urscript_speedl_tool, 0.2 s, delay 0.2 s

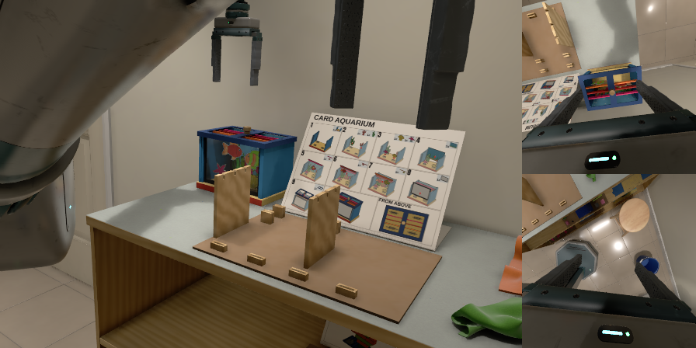R 112 39 406, 0 100 -1, 34 -1 -94, 128. L -71 74 1278, 0 100 0, -80 0 60, 128. Base. Camera 423, 1 26 96, 100 -5 0

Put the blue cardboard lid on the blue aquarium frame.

halt
